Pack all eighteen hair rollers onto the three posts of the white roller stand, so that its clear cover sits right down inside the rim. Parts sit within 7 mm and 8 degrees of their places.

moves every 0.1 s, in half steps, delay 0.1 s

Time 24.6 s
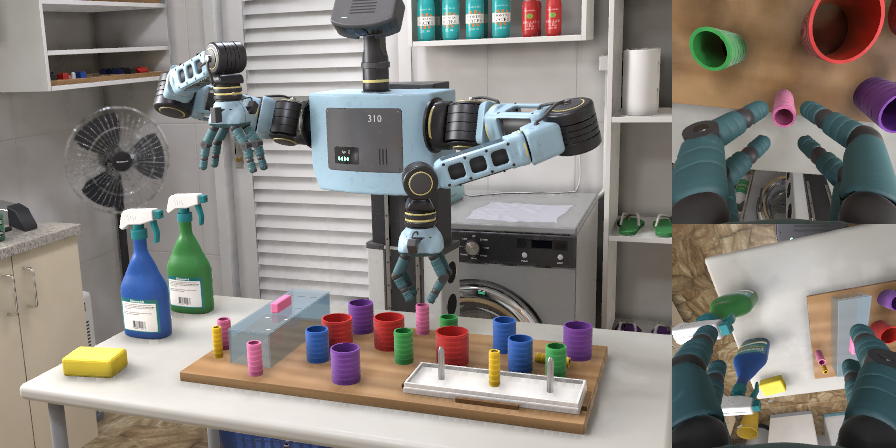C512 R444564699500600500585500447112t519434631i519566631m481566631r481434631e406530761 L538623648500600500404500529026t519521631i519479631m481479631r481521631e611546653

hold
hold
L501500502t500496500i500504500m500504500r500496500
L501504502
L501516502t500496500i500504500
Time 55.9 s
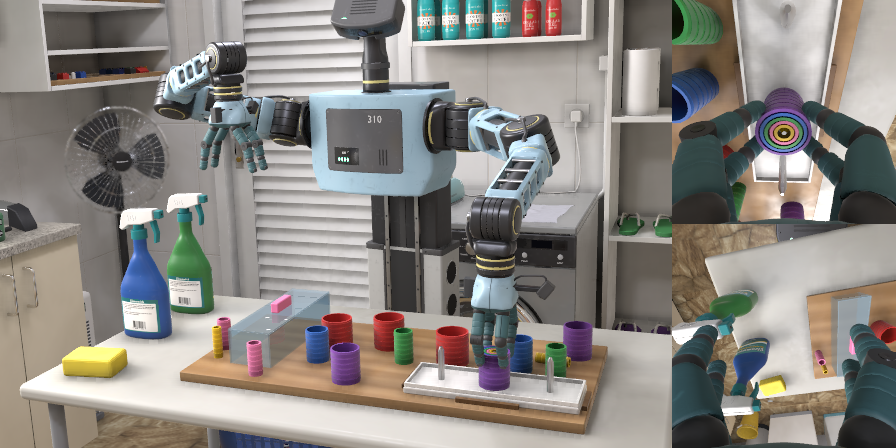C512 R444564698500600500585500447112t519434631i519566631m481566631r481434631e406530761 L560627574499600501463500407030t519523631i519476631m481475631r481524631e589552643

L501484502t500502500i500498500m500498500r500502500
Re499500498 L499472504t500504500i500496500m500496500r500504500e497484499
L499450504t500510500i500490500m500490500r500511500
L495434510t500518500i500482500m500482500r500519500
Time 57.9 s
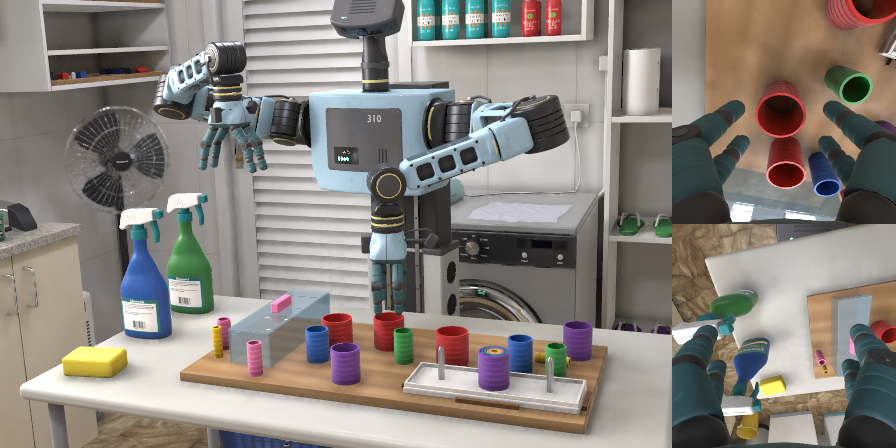C512 R444564699500600500585500447112t519434631i519566631m481566631r481434631e406530761 L521621631500600500487500401067t519542631i519458631m481458631r481542631e594543644

hold
hold
hold
L499516503t500495500i500505500m500505500r500495500
L498532501
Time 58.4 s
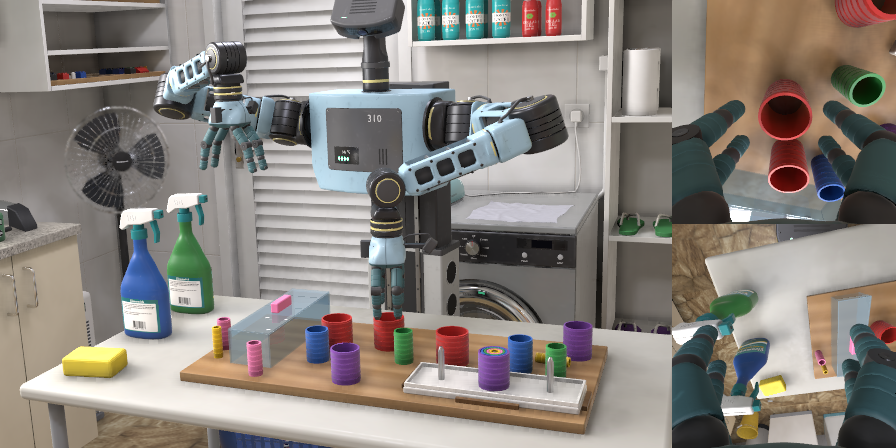C512 R444564699500600500585500447112t519434631i519566631m481566631r481434631e406530761 L521623632500600500488500401067t519542631i519458631m481458631r481542631e593543644

L500540500t500495500i500505500m500505500
L500538500t500495500i500505500m500505500r500495500
Lt500495500i500505500m500505500r500495500
L501514504t500495500i500505500m500505500r500495500
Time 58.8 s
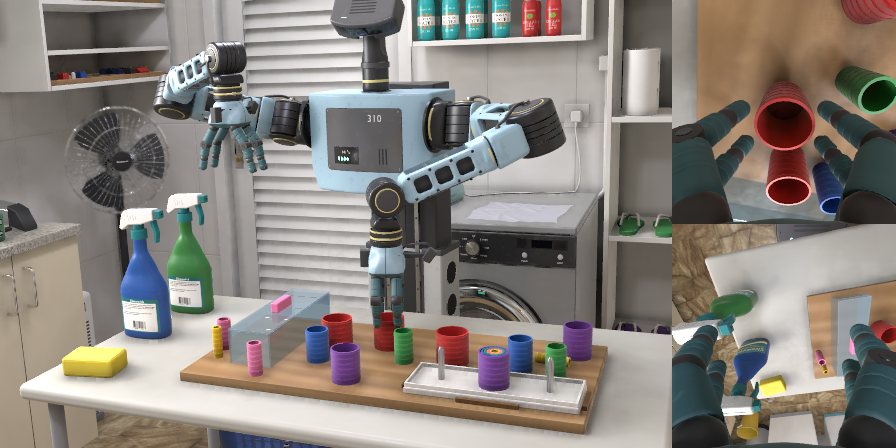C512 R444564699500600500585500447112t519434631i519566631m481566631r481434631e406530761 L521628631500600501488501401057t519536631i519463631m481463631r481537631e591545643

Lt500495500i500505500m500505500r500495500
Lt500495500i500505500m500505500r500495500
L501498502t500495500i500505500m500505500r500495500
L501494502t499500500i500505500m500505500r500495500
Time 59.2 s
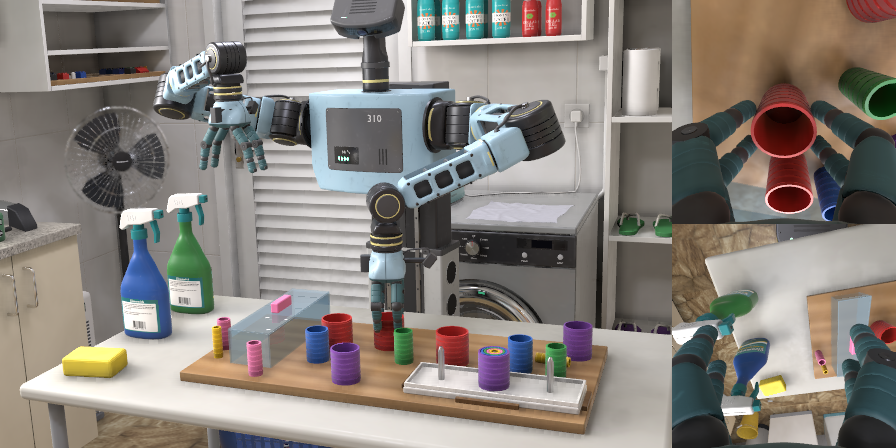C512 R444564699500600500585500447112t519434631i519566631m481566631r481434631e406530761 L521630632500600500488500401045t519530631i519469631m481469631r481532631e591546643

L500478500i500501500m500499500r500498500
L502458499t500496499i500506499m500507499r500494499
L506426494499496498500t500490498i500512497m500513497r500487497
L514398485499492498500t500487497i500518495m500518495r500482495
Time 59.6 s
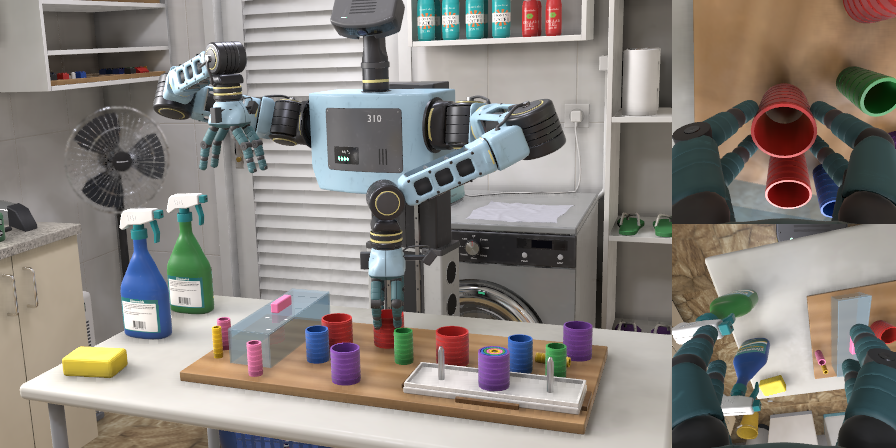C512 R444564699500600500585500447112t519434631i519566631m481566631r481434631e406530761 L521628631500600500488500401044t518530631i519470631m481469631r481530632e592545643

L531388460499488498500
L549394434500488500500
L568422409500486500500
L581450390500486500500e531490517
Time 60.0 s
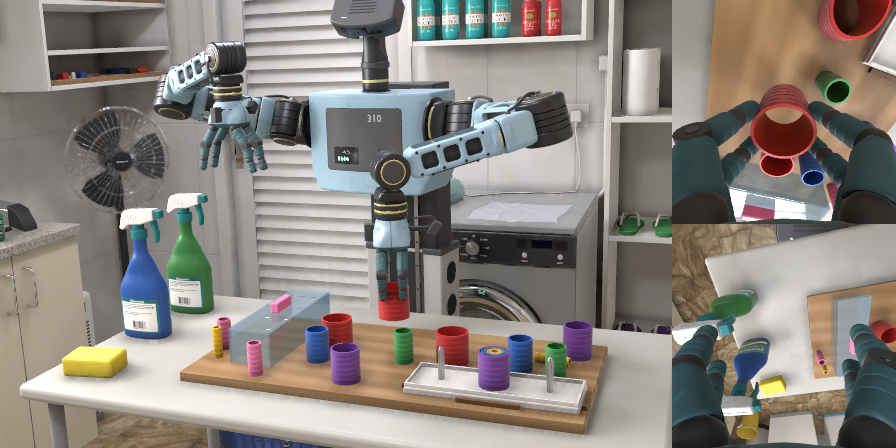C512 R444564699500600500585500447112t519434631i519566631m481566631r481434631e406530761 L524612626500600500493500400040t519528630i519471631m481471631r481528631e597541646

L590476380500486500500
L592488375500488500500
L594494373499488498500
L596498372499488498500
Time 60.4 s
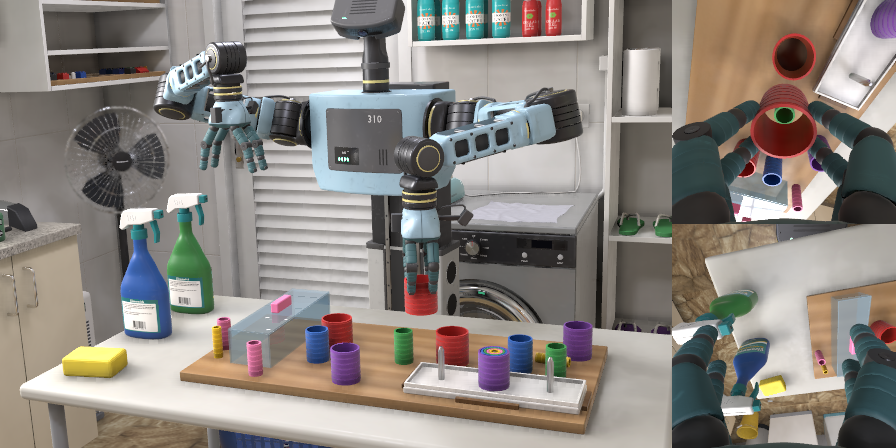C512 R444564699500600500585500447112t519434631i519566631m481566631r481434631e406531761 L536606609499600501500501400040t519528630i519471631m481471631r481528631e601541648

L596500372497486499500
L592504375497486499500
L586508386497486499500
L574514403497488497500
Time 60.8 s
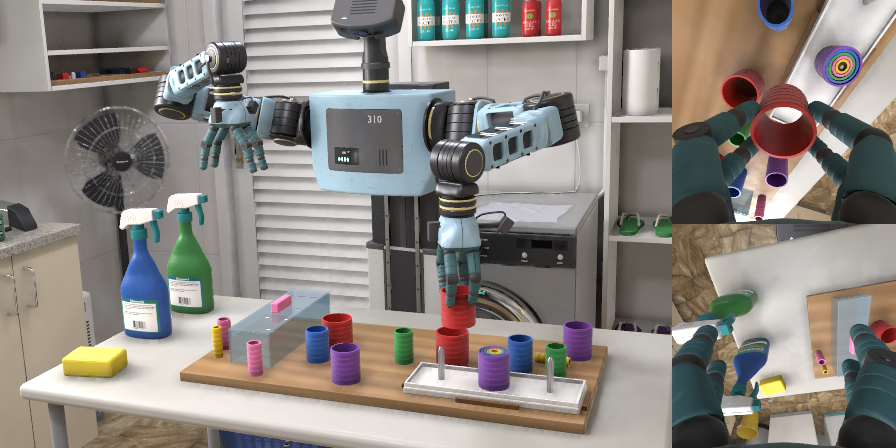C512 R444564699500600500585500447112t519434631i519566631m481566631r481434631e406531761 L550606589499600501506502400040t519528630i519471631m481471631r481528631e599542647

L554518431497488497500
L536520456495490498500
L519514476
hold
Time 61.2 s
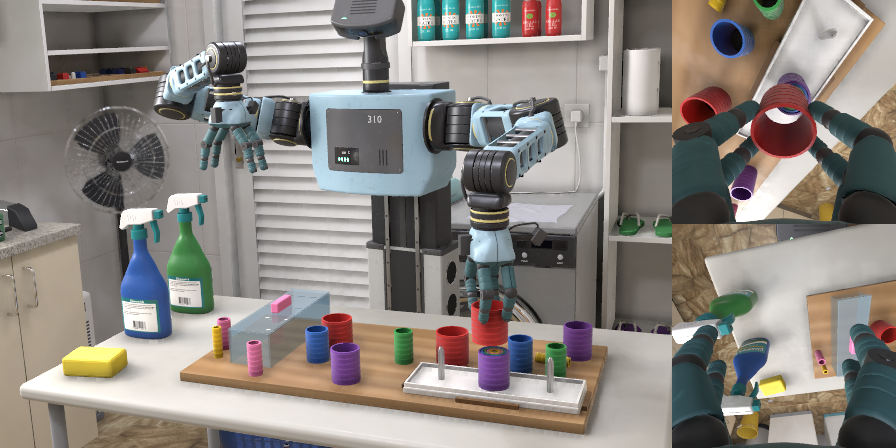C512 R444564698500600500585500447112t519434631i519566631m481566631r481434631e406531761 L559609575500600501513501401040t519528630i519471631m481471631r481528631e592544644

L503502497
hold
hold
hold
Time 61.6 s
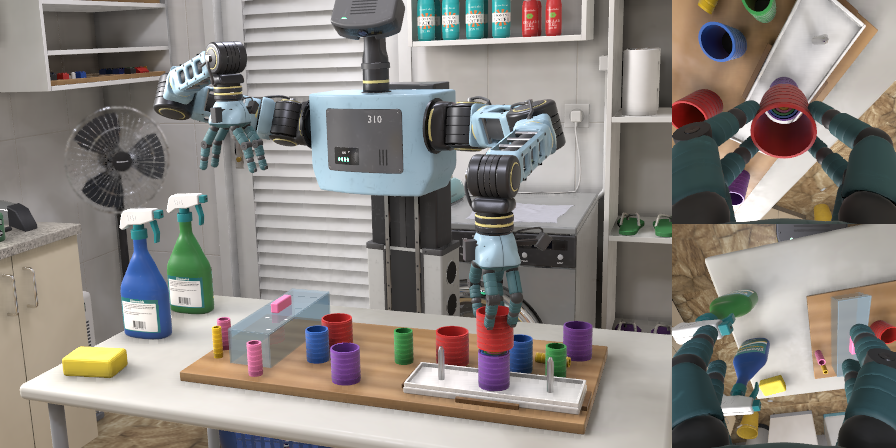C512 R444564699500600500585500447112t519434631i519566631m481566631r481434631e406531761 L560610574500600500514500401040t519528630i519471631m481471631r481528631e592545643

L499504503501500502500
L498510501
L498520501501500504500
L499528503
L499538503
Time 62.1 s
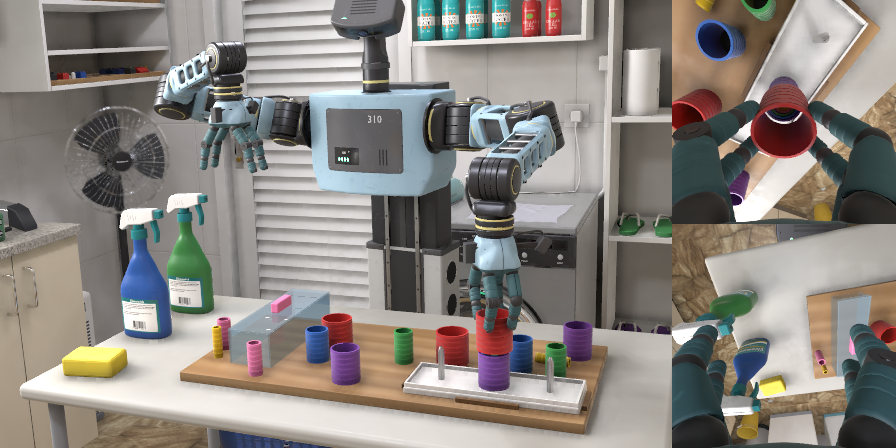C512 R444564699500600500585500447112t519434631i519566631m481566631r481434631e406531761 L560612574499600500514500401040t519528630i519471631m481471631r481528631e591546643

L499550504500500500500
L501560504
L502564506
L501556504
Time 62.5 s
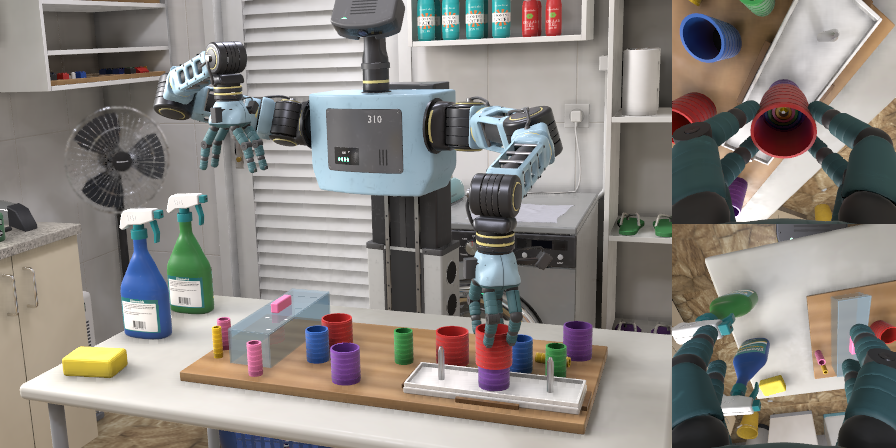C512 R444564699500600500585500447112t519434631i519566631m481566631r481434631e406531761 L560619574499600501514501401040t519528630i519471631m481471631r481528631e590549643

L502542506
hold
L501510504
hold
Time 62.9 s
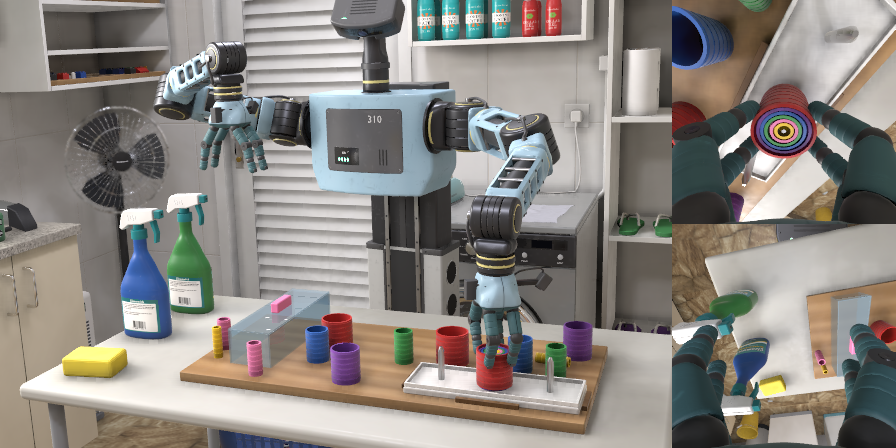C512 R444564698500600500585500447112t519434631i519566631m481566631r481434631e406531761 L560627574499600501514501401040t519528630i519471631m481471631r481528631e589552642

hold
hold
L499498503t500492498i499512497m499512497r499488497
L499494503t500497499i500504499m500504499r500496499
L499484503t500501500i500499500m500499500r500501500
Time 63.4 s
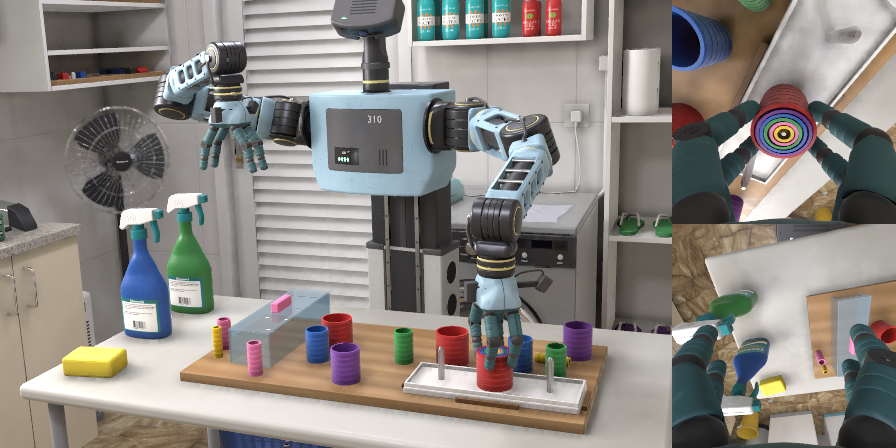C512 R444564699500600500585500447112t519434631i519566631m481566631r481434631e406531761 L560627574499600501514501401041t519528630i519471631m481471631r481528631e589552642

Re499500498 L499472504t500503500i500497500m500497500r500503500e497484499
L499454504t500505500i500495500m500495500r500505500
L498438507t500507500i500493500m500493500r500507500
L491430516m500495500
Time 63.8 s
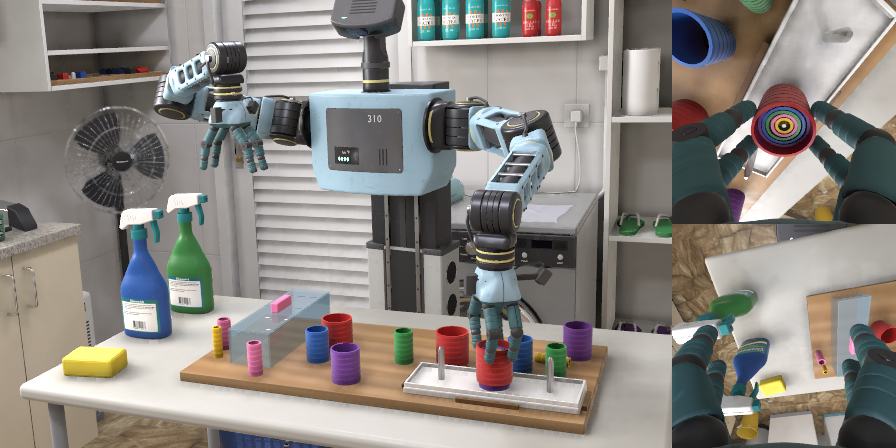C512 R444564698500600500585500447112t519434631i519566631m481566631r481434631e406530761 L560623574499600501514501401048t519532630i519467631m481467631r481532631e589550643

L484430529499500498500t500503501i500497500
L478446535r500501500
L479466537
L482484527
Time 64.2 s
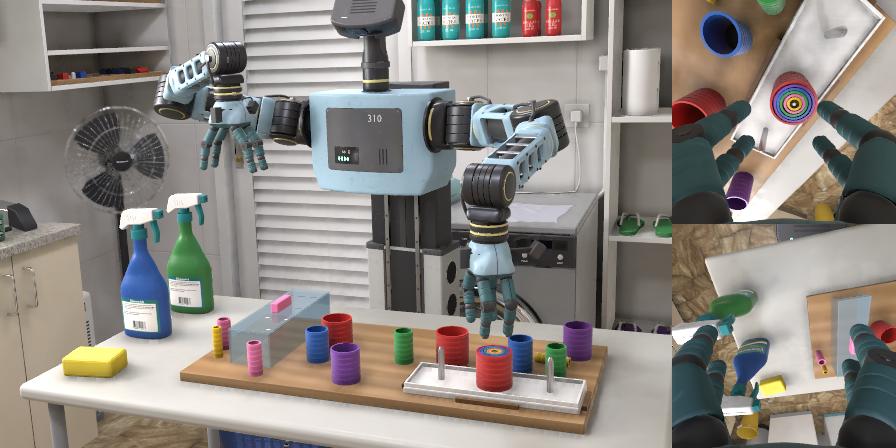C512 R444564699500600500585500447112t519434631i519566631m481566631r481434631e405530761 L558613577500600500514500401057t519536631i519463631m481463631r481536631e593545644

L489494518
hold
hold
hold
hold
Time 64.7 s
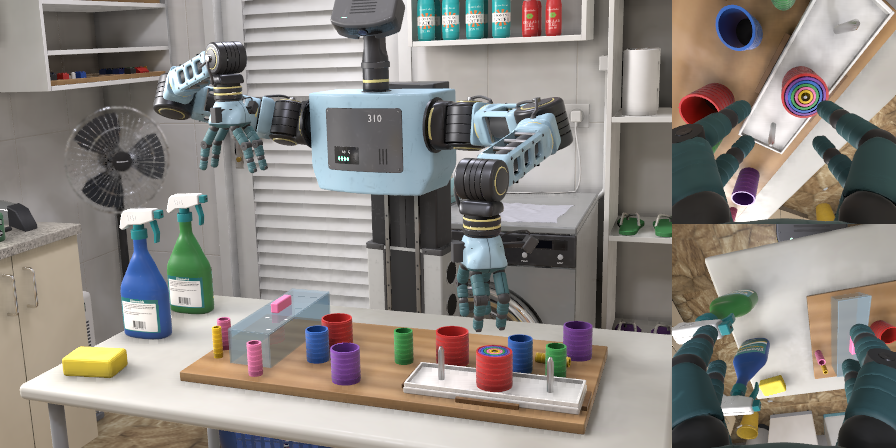C512 R444564698500600500585500447112t519434631i519566631m481566631r481434631e405530761 L556612580500600500514500401057t519536631i519463631m481463631r481536631e595544645

B500500496
B500501483
B499503466
L499498503499500498500 B498504450
B498504439
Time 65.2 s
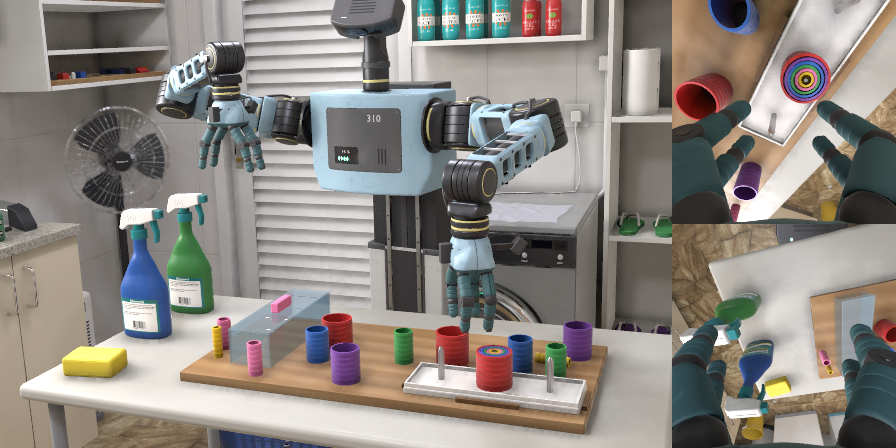C512 R442564702500600500582500443112t519434631i519566631m481566631r481434631e406530766 L548613579499600500510500400057t519536631i519463631m481463631r481536631e591544642

B498505432
B498505431
B499505436
B499504447
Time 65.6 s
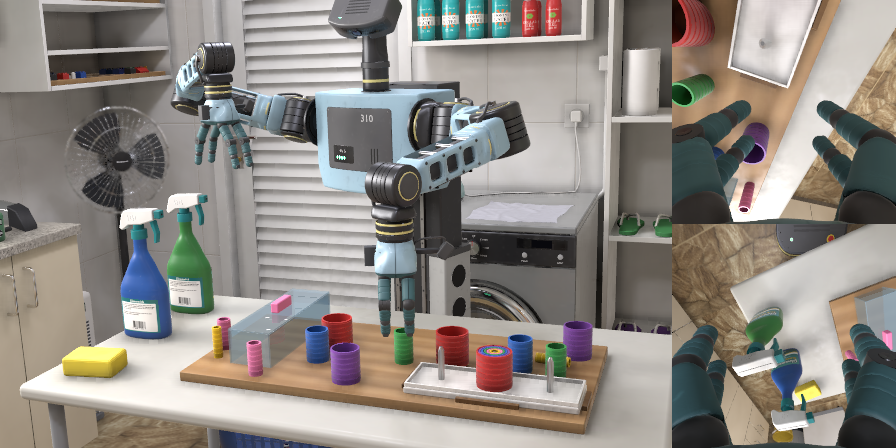C512 R436564719500600500570500429112t519434631i519566631m481566631r481434631e413530789 L518612578500600500491500400057t519536631i519463631m481463631r481536631e571544632

B499503461
B499501479
hold
hold
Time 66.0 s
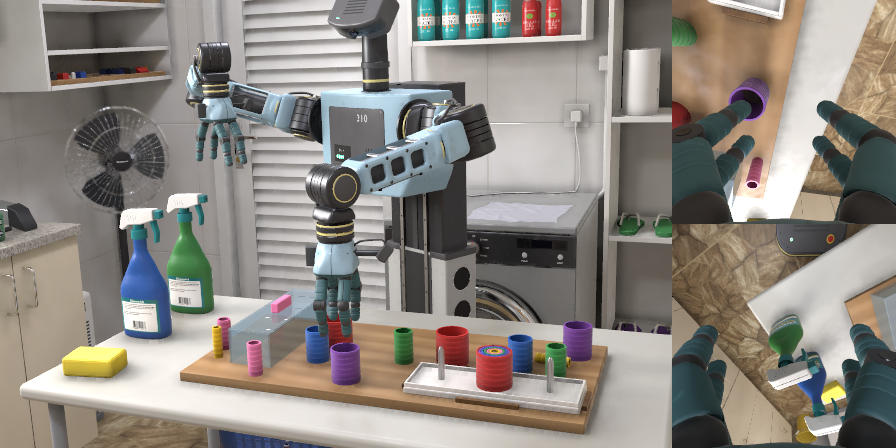C512 R434564730500600500561500421112t519434631i519566631m481566631r481434631e419530802 L498612580501600500479500402057t519536631i519463631m481463631r481536631e557544628

hold
hold
hold
hold
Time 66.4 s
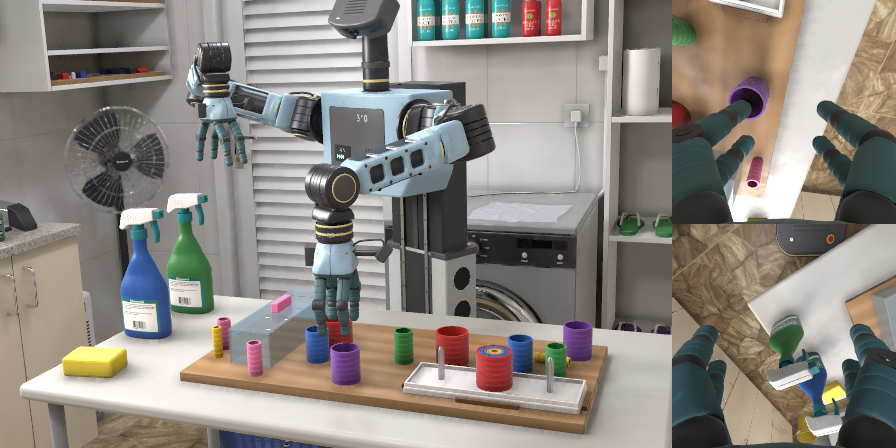C512 R434564730500600500561500421112t519434631i519566631m481566631r481434631e419530802 L498613580500600500479500402057t519536631i519463631m481463631r481536631e557544628

L484498516500492500500t500495500i500505500m500505500r500495500
L462498530500484500500
L430498549500478500500t500495500i500505500m500505500r500495500
L406498566500474500500t500495500i500505500m500505500r500495500
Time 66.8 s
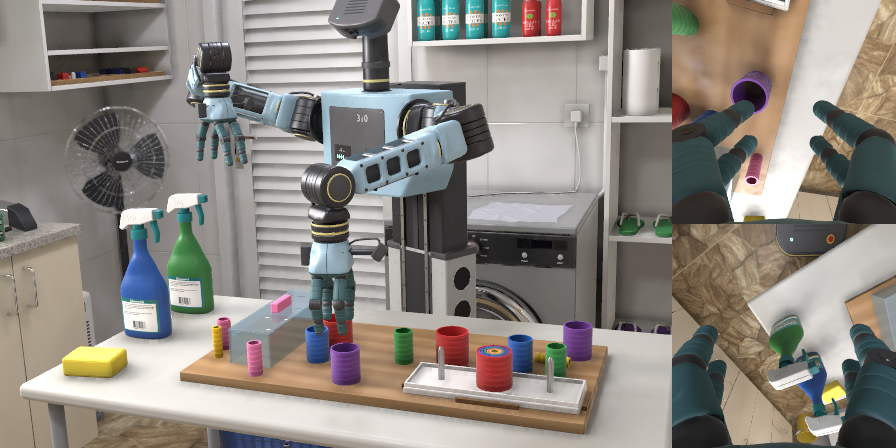C512 R434563730500600500561500421112t519434631i519566631m481566631r481434631e419530802 L495613582500600500484500401049t519532631i519467631m481467631r481533631e556544628

L391498576500474500500t500495500i500505500m500505500r500495500
L384498582500474500500t500499500i500501500m500501500r500499500
L383498585500474500500t500495499i500507499m500507499r500493499
L381498585499474503500t500499500i500502500m500502500r500498500
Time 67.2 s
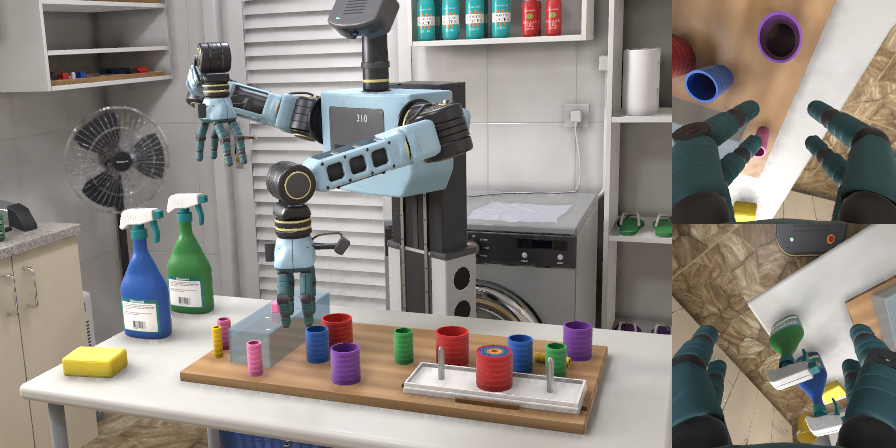C512 R434564730500600500561500421112t519434631i519566631m481566631r481434631e419530802 L479613594501600500497500400041t519528631i519471631m481471631r481529631e547544629

L381498585499472503500t500496499i500505499m500505499r500495499
L381498585501474502500t500501500i500499500m500500501r500501500
L383498585501474502500
L381498585501474502500
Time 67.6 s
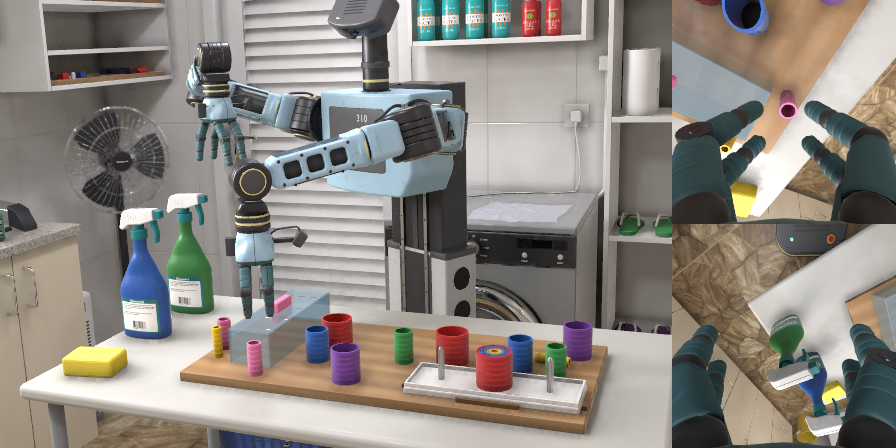C512 R434564730500600500561500421112t519434631i519566631m481566631r481434631e419530802 L461612606501600500512500401035t519526631i519474630m481474631r481526631e534544632

L383500585501472502500m500499500
L386504581498472501500
L407528568498474501500
L433552551499474503500
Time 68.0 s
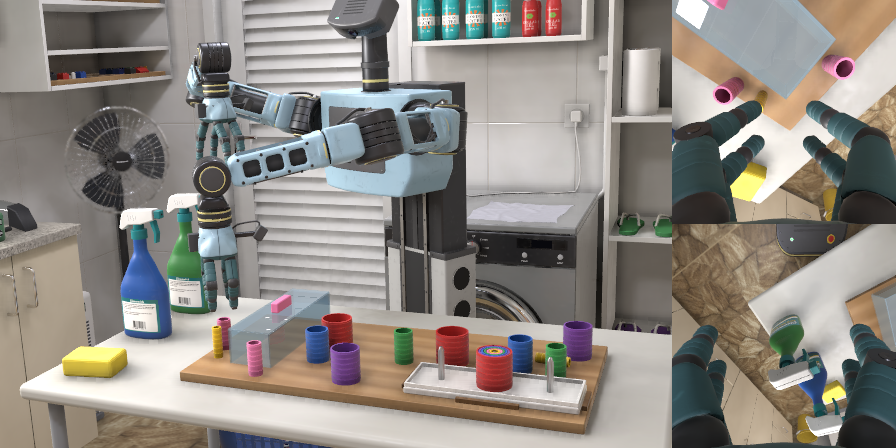C512 R434564730500600500561500421112t519434631i519566631m481566631r481434631e419530802 L443613619501600500526500403038t519527631i519473631m481473631r481527631e518545639

L462562530499476503500
L482556515499480503500
L496538506
hold
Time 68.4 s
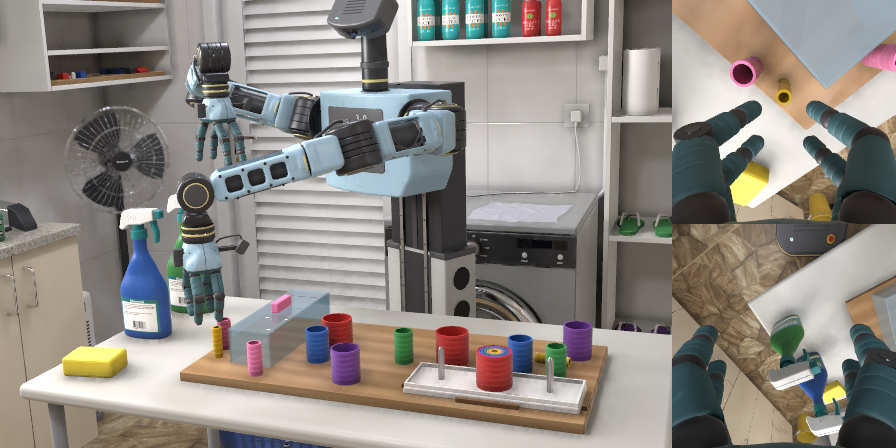C512 R434564730500600500561500421112t519434631i519566631m481566631r481434631e419530802 L436621624500600500538500407038t519527631i519473631m481473631r481527631e509551647

hold
hold
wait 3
L506498500
hold
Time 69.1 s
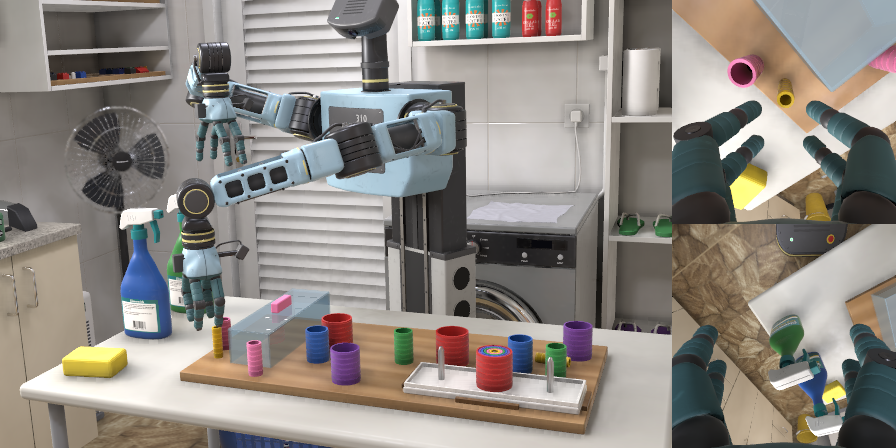C512 R434564730500600500561500421112t519434631i519566631m481566631r481434631e419530802 L436623624500600500539500408038t519527631i519473631m481473631r481527631e508552647

L506498498
hold
L504498501
hold
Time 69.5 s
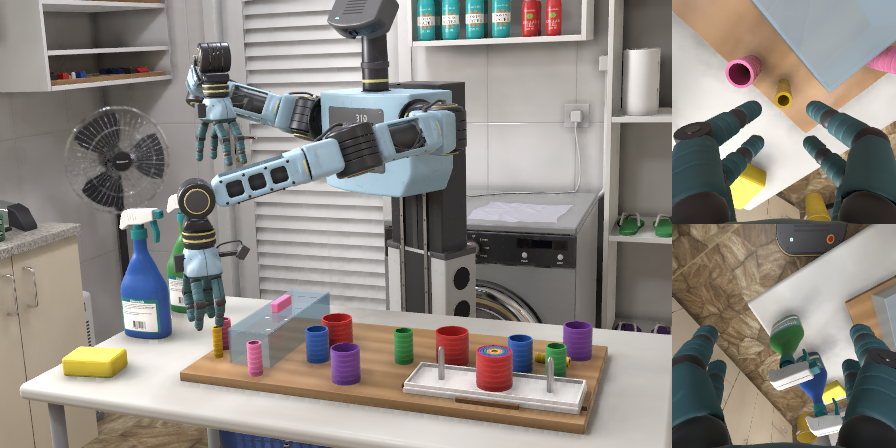C512 R434564730500600500561500421112t519434631i519566631m481566631r481434631e419530802 L437623624500600500539500408038t519527631i519473631m481473631r481527631e509552647

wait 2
L503514503t500495500i500504500m500505500r500496500
L505530502
L505540502m500505500r500496500
L504538501t500495500i500504500m500505500r500496500
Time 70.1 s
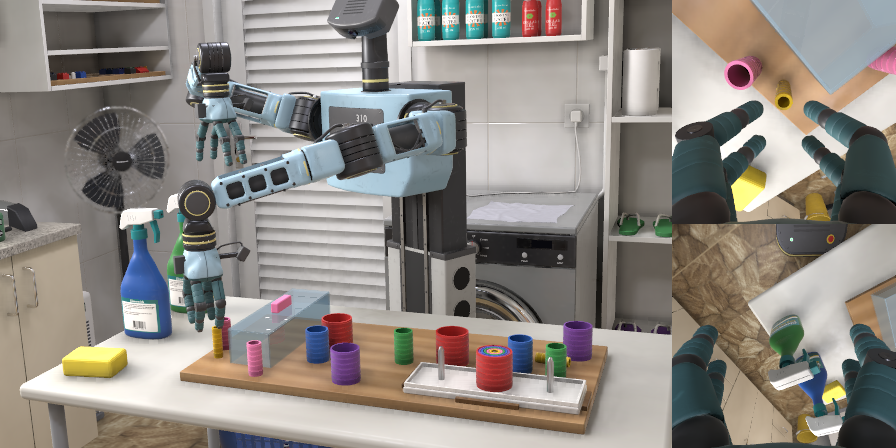C512 R434564730500600500561500421112t519434631i519566631m481566631r481434631e419530802 L437625624500600500539500408032t519523631i519475631m481476631r481525631e508553647

L504526501t500495500i500504500m500505500r500496500
Lm500505500r500496500
Lt500495500i500504500m500505500r500496500
Lt500495500m500505500r500496500
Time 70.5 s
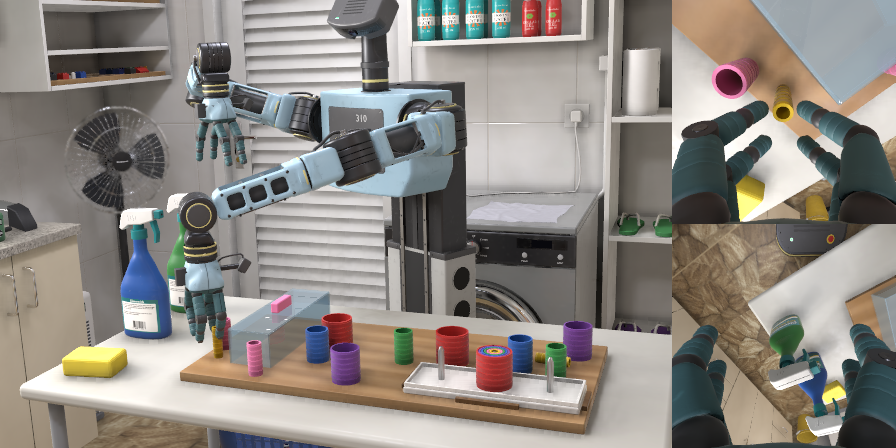C512 R434564730500600500561500421112t519434631i519566631m481566631r481434631e419530802 L437630624500600500539500408022t519518631i519479631m481481631r481520631e508556648

Li500504500m500505500r500496500
L503494503t500495500i500504500m500505500r500496500
L503478503t499500500i500499500m500505500r500496500
L503456501t500501500m500505500r500496500
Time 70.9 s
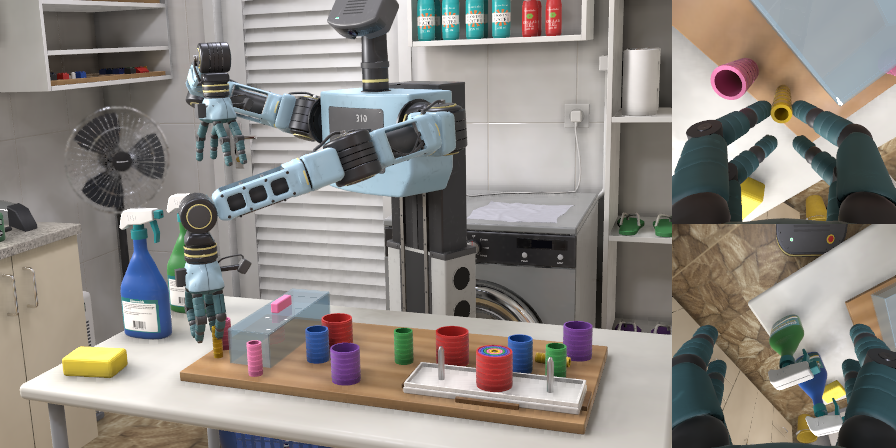C512 R434564730500600500561500421112t519434631i519566631m481566631r481434631e419530802 L437630624500600500539500408015t519514631i519482631m481487631r481516631e508556648

L503424501500502500500i500499500m500505500r500501501
Re499502498 L508396499502504499500m500505500e513440487
L533384491502506499500m500505500e538430470
L563390480502508499500t500496499i500505499m500504498r500494498
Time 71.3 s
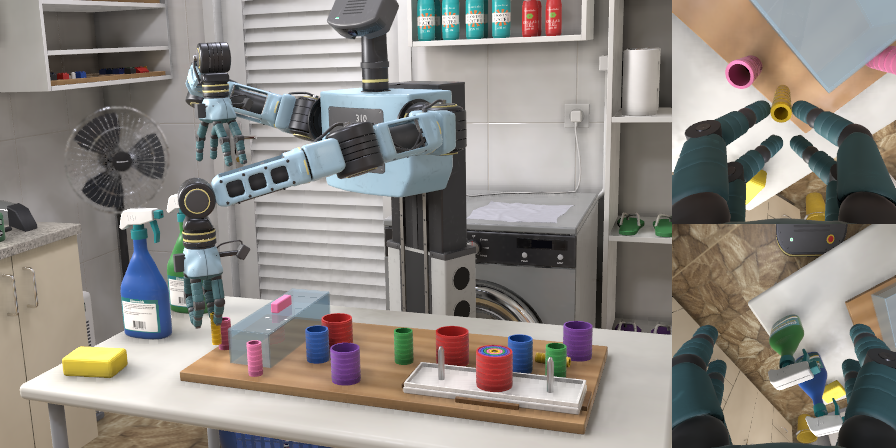C512 R434564730500600500561500421112t519434631i519566631m481566631r481434631e419530802 L437621624500600499538500408018t519515631i519481631m481492631r481514631e509551646

L598420464500508500500t500495500i500504500m500502500r500495500
L626454455502510499500t500495500i500505500r500495500
L642480447502510499500t500496501i500504501r500496501
L650494444502510499500t500495500i500504500r500495500
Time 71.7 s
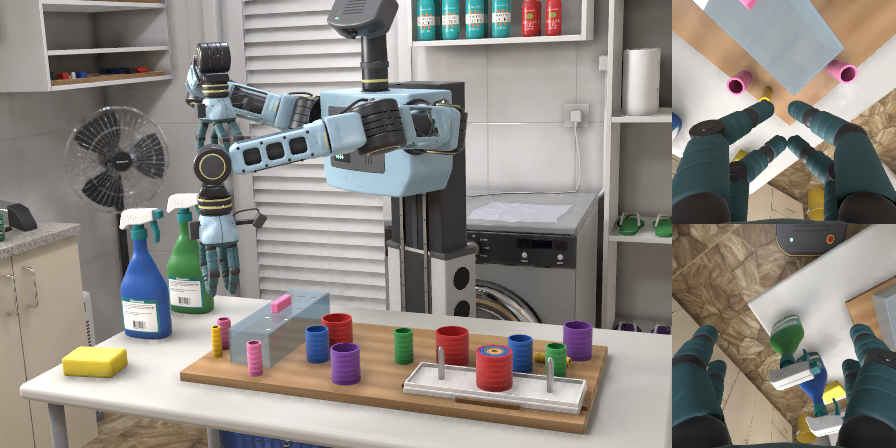C512 R434564731500600500561500421112t519434631i519566631m481566631r481434631e419531802 L448607619499600499534499406010t519510631i519484631m481495631r481511631e522541637

L652498444502508499500t500495500i500505500m500501500r500494500
L652498444501508497500i500505500
L652500444501508497500i500505500
L652500444501510497500i500505500
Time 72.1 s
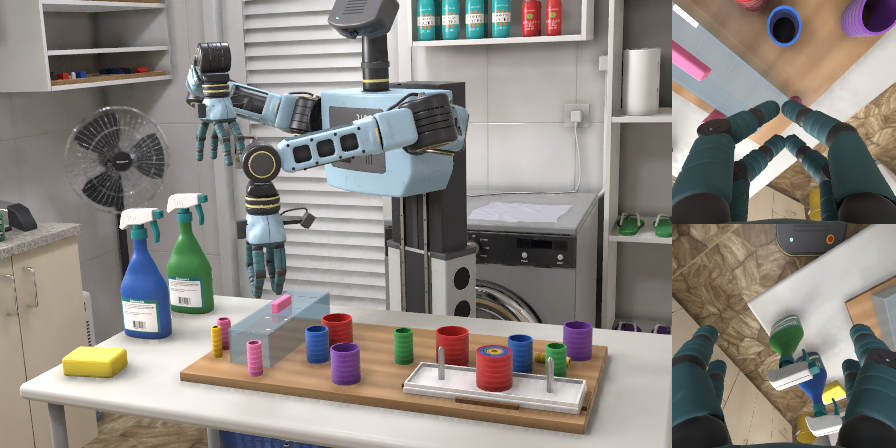C512 R434564730500600500561500421112t519434631i519566631m481566631r481434631e419531802 L470606610499600499530500405000t519505631i519489631m481494632r481508632e544539630

L652502444501510497500i500505500
L652500444501510497500t500496498i500505498m500507497r500492497e613510510
L652500444501508497500i500504498m500506497r500493497
L652500444499508498500
